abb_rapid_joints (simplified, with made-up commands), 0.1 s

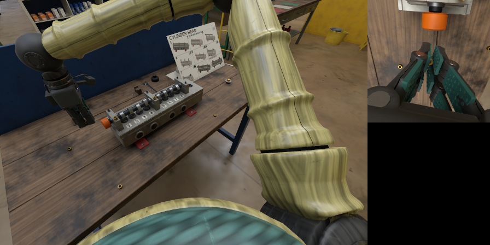R joints 122 14 71 106 -62 -73 -14, 604 143 182, 1 0 -100, -99 -12 -1, 6. Torso joints 582. Base. Camera 124 -31 571, 63 -26 -73, -38 -92 0
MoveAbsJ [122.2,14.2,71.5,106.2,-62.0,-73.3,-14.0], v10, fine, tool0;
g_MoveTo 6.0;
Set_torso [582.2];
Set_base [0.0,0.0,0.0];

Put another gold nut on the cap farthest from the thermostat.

MoveAbsJ [120.4,16.1,73.6,106.1,-64.0,-75.8,-30.1], v100, fine, tool0;
g_MoveTo 0.0;
Set_torso [583.4];
Set_base [0.0,0.1,0.0];
